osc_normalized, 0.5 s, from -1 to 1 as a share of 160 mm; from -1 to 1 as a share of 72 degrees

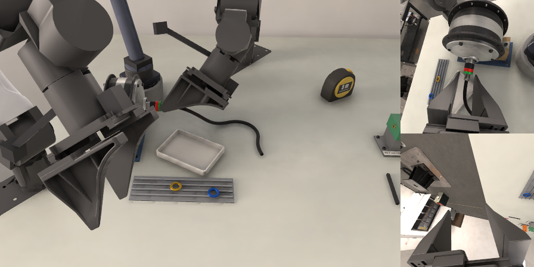R 311 -302 140, 67 2 -74, -46 79 -40, 75. L 146 -54 76, -13 -68 -72, -59 64 -50, 32. Camera 586 -431 491, -52 56 -65, 73 68 0

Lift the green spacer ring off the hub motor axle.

[0.000, 0.000, 0.000, 0.000, 0.000, 0.000, -1.00, -0.009, 0.002, 0.011, -0.002, -0.001, 0.000, 0.26]
